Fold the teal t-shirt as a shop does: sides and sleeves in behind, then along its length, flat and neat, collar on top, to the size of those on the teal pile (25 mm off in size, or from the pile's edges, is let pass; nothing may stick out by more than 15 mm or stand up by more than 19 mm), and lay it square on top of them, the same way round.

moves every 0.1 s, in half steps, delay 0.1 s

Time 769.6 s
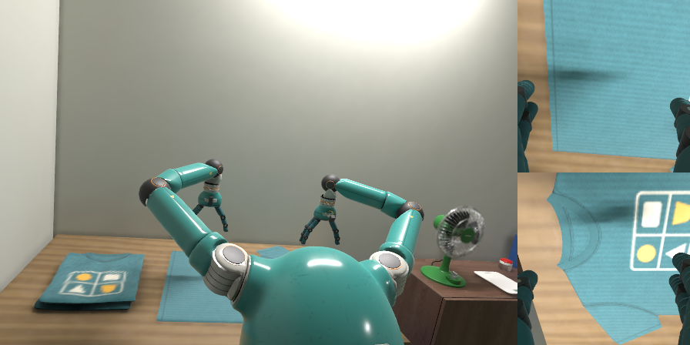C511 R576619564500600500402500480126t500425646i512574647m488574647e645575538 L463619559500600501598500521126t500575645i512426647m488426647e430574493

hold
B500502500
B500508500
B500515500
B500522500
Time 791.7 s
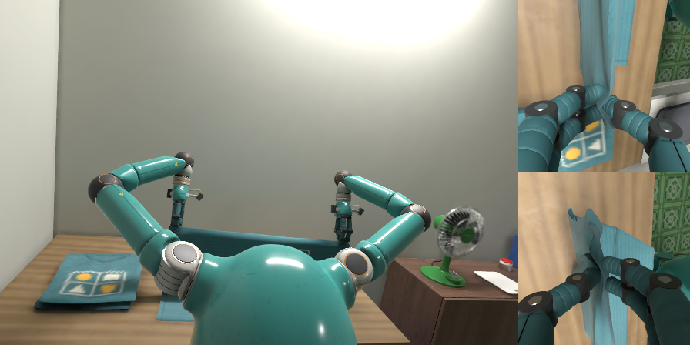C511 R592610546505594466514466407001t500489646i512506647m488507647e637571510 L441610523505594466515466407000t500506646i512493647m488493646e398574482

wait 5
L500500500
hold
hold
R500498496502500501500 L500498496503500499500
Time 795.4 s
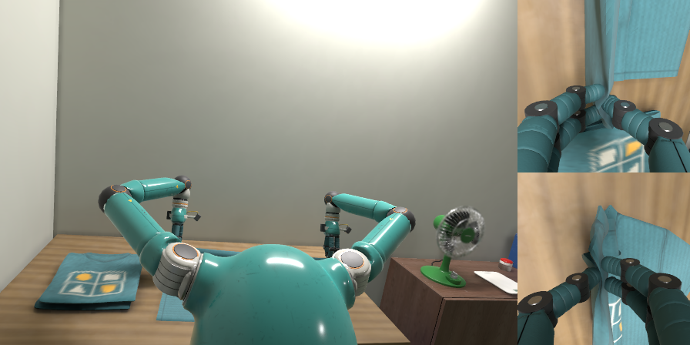C511 R589638566504595468515467407001t500489646i512506647m488507647e628578524 L438638543505595468515468406000t500506646i512493647m488493646e403585495

R495530532497500498500 L493532531496500500500
R497530528497500498500 L494528529496500500500e522510527
R496528526496500500500 L496526526
R497524521 L498522522498500499500
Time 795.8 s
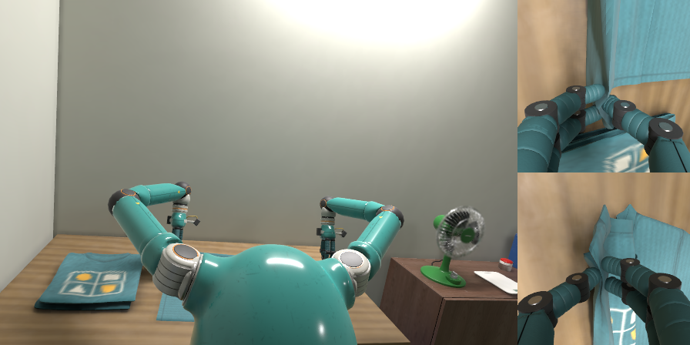C511 R588645572505593464515464408001t500489646i512506647m488507647e622580530 L437645549506593464514464408000t500506646i512493647m488493646e407588501

R496520519498500499500 L498522520
R498514515 L496514514498500499500
hold
L500500500
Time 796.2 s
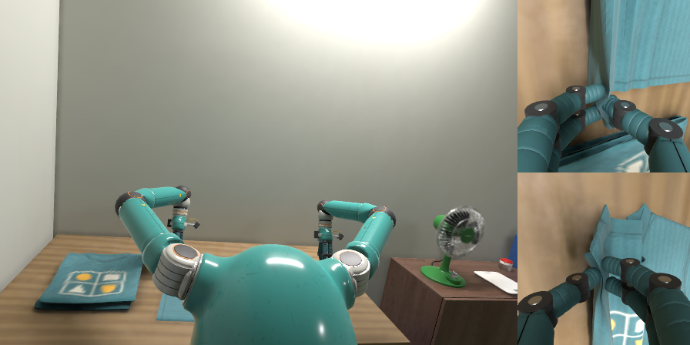C511 R588649576506593463514462408001t500489646i512506647m488507647e619582532 L436649553507593463514462408000t500506646i512493647m488493646e410591504

hold
hold
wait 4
R499500502 L499500502
R498506508 L498506508499502502500
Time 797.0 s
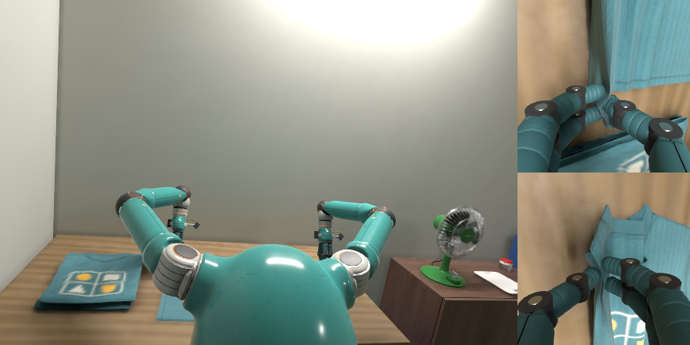C511 R588649576506593463514463408001t500489646i512506647m488507647e619582532 L437649553507593463514463408000t500506646i512493647m488493646e409591503

R496512514 L496514514
R497520521498500499500 L495522520499500502500
R496526526496500500500 L494526526497500501500
R494528529 L494528529
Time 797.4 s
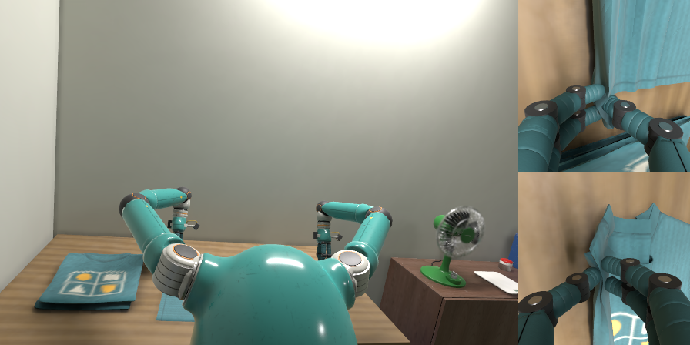C511 R587652580506592462514462409001t500489646i512506647m488507647e615585536 L436652556505593462514462409000t500506646i512493647m488493646e414594507

R496530530 L495530532
R495526532503500499500 L495526532502500501500
R495524532504500500500 L495524532504500500500
R495520532504500500500 L494520534506500501500
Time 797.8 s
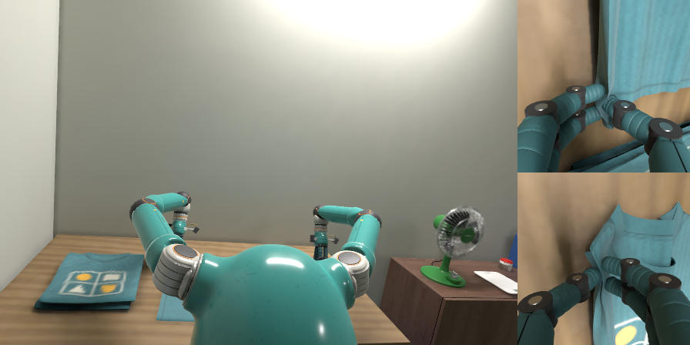C511 R586658587506592462515462409001t500489646i512506647m488507647e608590541 L435658563505592462514462409000t500506646i512493647m488493646e420598513

R496516535504500500500 L494516534506500501500
R495512532507500500500e473508510 L495512532506500501500
R494508529509500501500e480500507 L493508531508500502500
R494504529511500502500 L494504529510500503500
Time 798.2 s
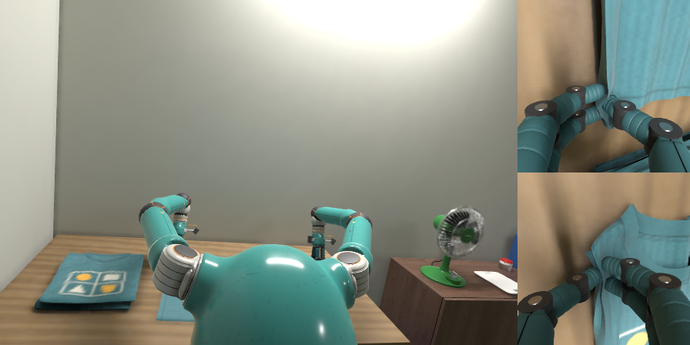C511 R585661593505594465515465408001t500489646i512506647m488507647e604593543 L434661570505594465514465407000t500506646i512493647m488493646e425601516

R495504527511500502500 L495502527511500502500
R497502524 L496502526509500501500
R497500521506500501500 L496500523506500501500
R496502519 L496500519503500502500
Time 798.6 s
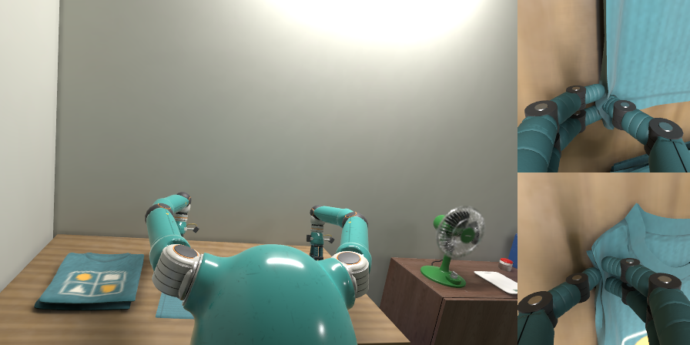C511 R584662600504596471515471405001t500489646i512506647m488507647e600594545 L433662576504596472515472405000t500506646i512493647m488493646e431602518

R500500516504502500500 L496500514503500502500
R498500511 L499500509504500500500
R500500504503500499500
hold
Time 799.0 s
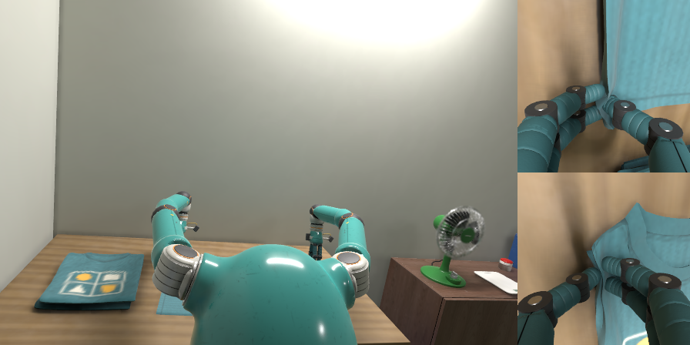C511 R583662602504596474514474405001t500489646i512506647m488507647e598595545 L432662579503597474515474405000t500506646i512493647m488493646e433602519

hold
Ri500484492 Lt500478487i500518491m500517492
R500502500499500502500t500513493i500493496m500492495 L502502501t500489493i500508496m500507496
Rt500493499i500512500m500511499 L502502501498500499500t500511499i500489500m500488500
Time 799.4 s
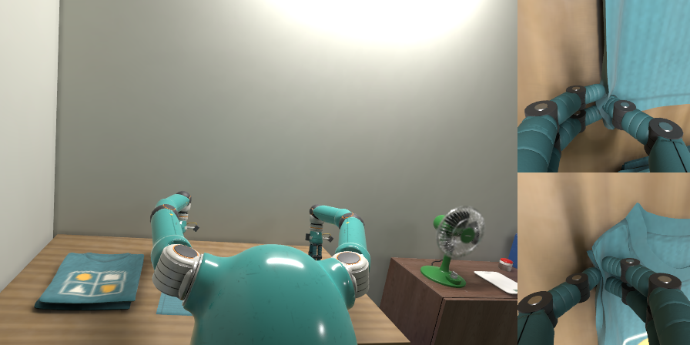C511 R583662602504597475515474405001t500489646i512506647m488507647e598595545 L432662579504597475515475404000t500506646i512493647m488493646e432602519

Rt500479500i500525500m500521500 L502500501t500522500i500478500m500478500
Rt500476500i500526500m500521500 L502500501t500523500i500478500m500478500
R499498502i500520500m500520500 L502500501t500522501i500479500m500480501
R498498503t500492500m500511500 L501500503502500501500t500512500i500489500m500489500
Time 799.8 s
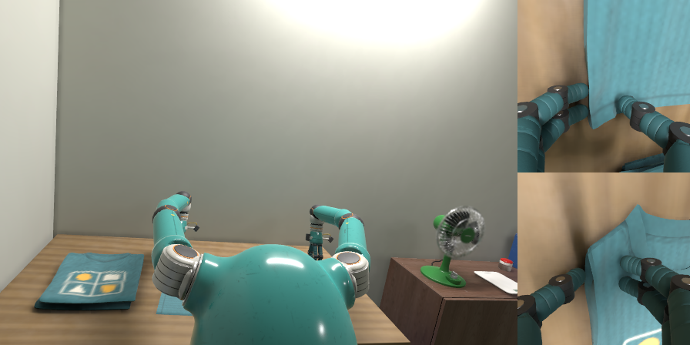C511 R584662602503597474515474405039t500470646i512527647m488525647e598595545 L433662579504597474515474405034t500526645i512475647m488475646e434603520

R498500503503500499500i500503500 L500500504504500500500t500506500
R500500504504500500500m500502500 L499500506504500500500m500498500
R499500506506500501500 L499500506504500500500
R498500508506500501500 L500500507506500501500
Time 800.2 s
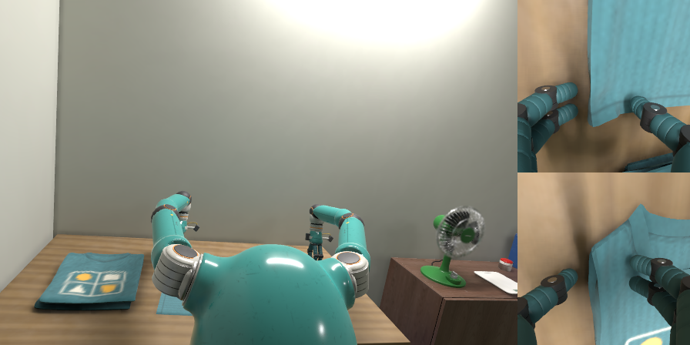C511 R583662603503597477515476404050t500466646i512533646m488533647e598595545 L433662580504597477515476404051t500534645i512467647m488467647e433602519

R498500508504500500500 L499498509
R498500508504500500500 L498498508504500500500
R498500508504500500500 L499500509504500500500
R499498506503500502500 L498500508504500500500
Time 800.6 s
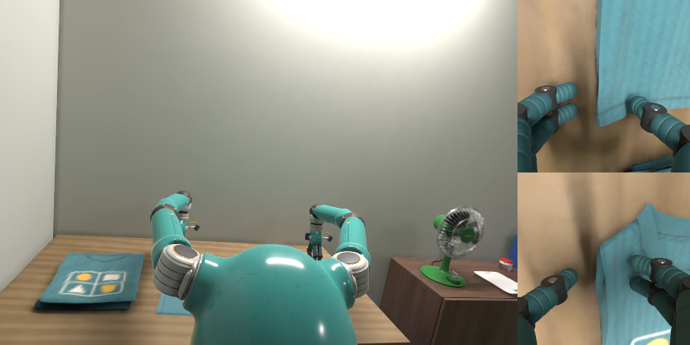C511 R583662605503598480515480403050t500466646i512533646m488533647e599595545 L432662582503598480515480403051t500534645i512467647m488467647e432602519

R499500506503500502500 L501500505504500500500
L498500503503500502500
L499500502
hold
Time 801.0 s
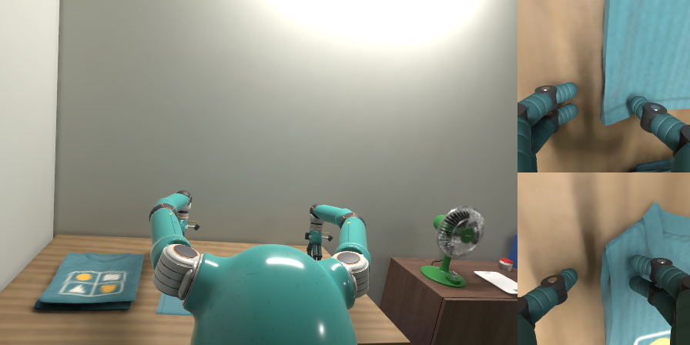C511 R583662606502598482515482403050t500466646i512533646m488533647e599595545 L432662583502598483515483403051t500534645i512467647m488467647e431602519

hold
R500488500504500500500 L501488498503500499500
R498476499507500500500 L501476498
R498468496507500500500 L500468496504500500500
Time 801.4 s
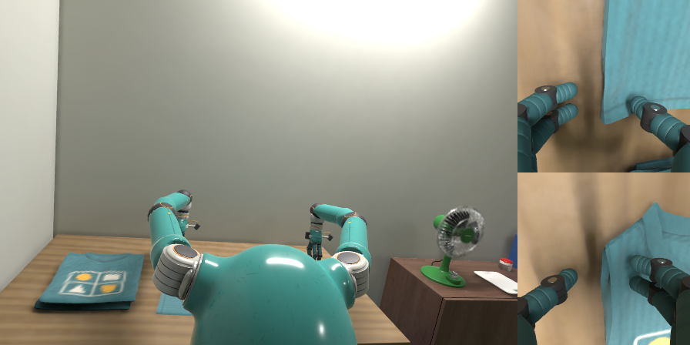C511 R583660606502599484515484402050t500466646i512533646m488533647e600594544 L432660583502599484515484402051t500534645i512467647m488467647e430601518

R499466495506500501500 L501466494504500500500
R502462492506500501500e523468485 L501462491506500501500
R503460488506500501500e524464484 L504460486507500500500
R501458482506500501500 L504460481507500500500
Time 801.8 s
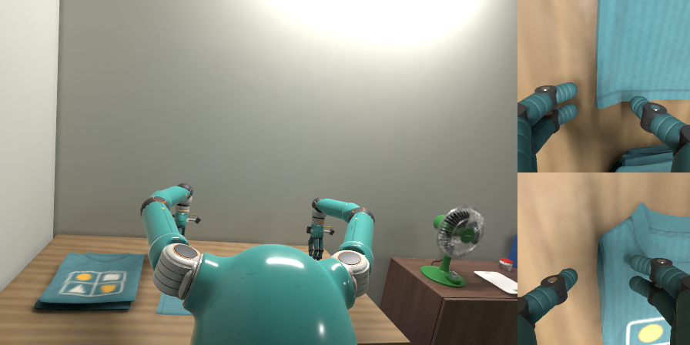C511 R583652605502599489515489402050t500466646i512533646m488533647e605588541 L433652582502599488515488402051t500534645i512467647m488467647e425595515

R503458479506500501500 L504458477506500501500
R505458473506500501500 L505458473506500501500
R506458466506500501500 L506460466504500500500
R506460462504500500500 L506462462504500500500e467466462
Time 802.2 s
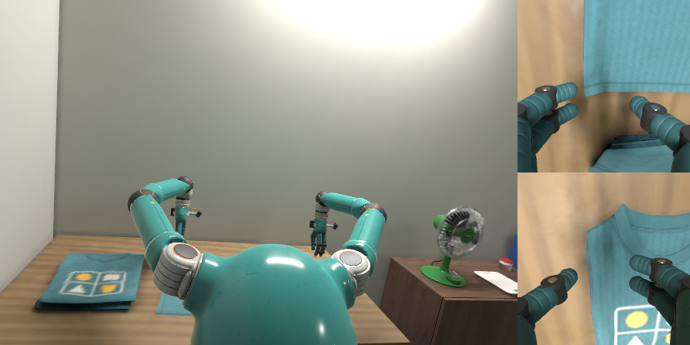C511 R583643600501600494515494401050t500466646i512533646m488533647e612581536 L434643577501600494515494401051t500534645i512467647m488467647e417589509

R506464457504500500500 L506464457504500500500
R509466454504500500500e540478463 L507466453504500500500
R508468451503500502500 L509470449
R508474447502500501500 L508474447503500499500
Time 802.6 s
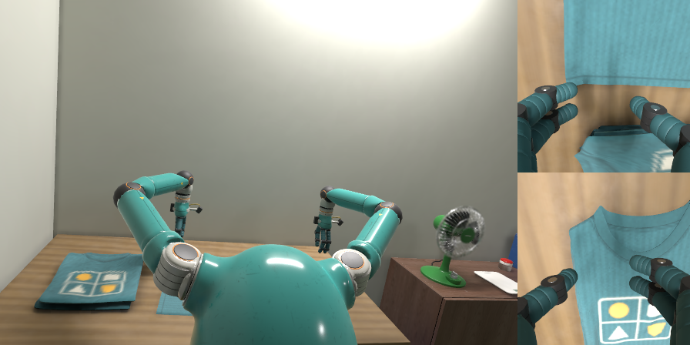C511 R585635590501600498515498401050t500466646i512533646m488533647e622576528 L435636567500600498515498401051t500534645i512467647m488467647e409582500

R511478446502500501500 L508478447
R511482446 L508482447
R508486447500500500500 L509486445500500500500
R507490448 L508490447
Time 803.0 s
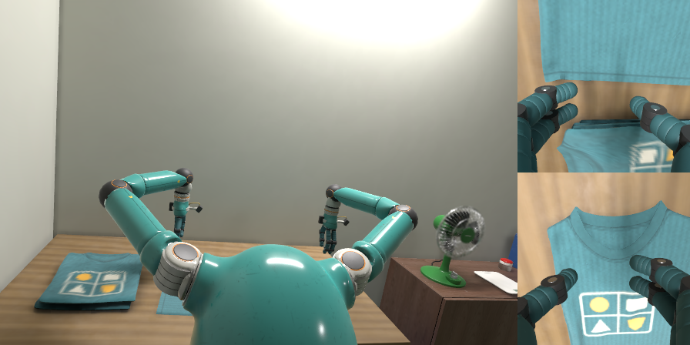C511 R587631578500600500515500401050t500466646i512533646m488533647e631575519 L437631555500600499515499401051t500534645i512467647m488467647e402579491

R508494451500500500500 L508494451500500500500
R508496458 L506496457
R507498465 L507498465
R503498479 L503500479
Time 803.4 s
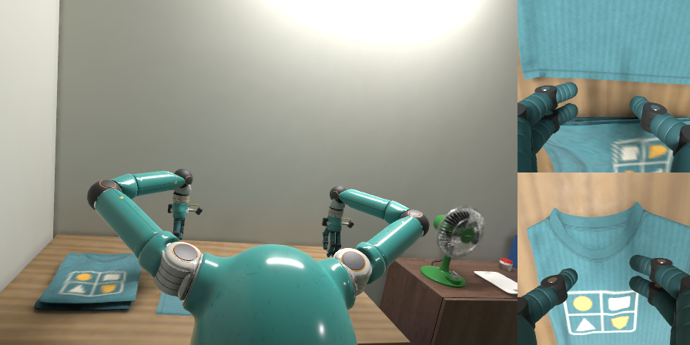C511 R588630567500600501515501401050t500466646i512533646m488533647e638577511 L439630544500600500515500401051t500534645i512467647m488467647e397578483

hold
R500500500 L500500500
hold
R501502498 L501500498
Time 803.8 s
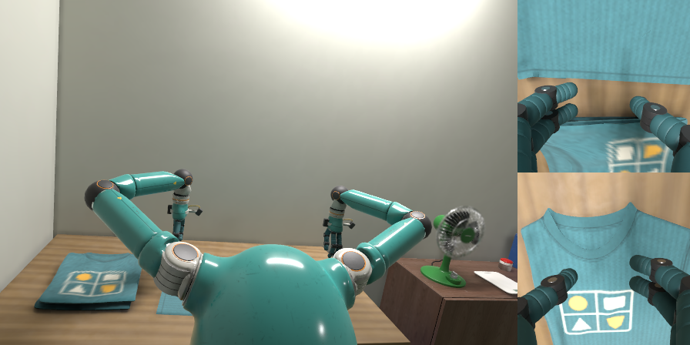C511 R588630566500600500515500401050t500466646i512533646m488533647e639577511 L439630543500600500515500401051t500534645i512467647m488467647e396578482

R502504485 L501504487
R503508472 L502508473
R505512464 L504512465e487496474
R505514459 L506514462
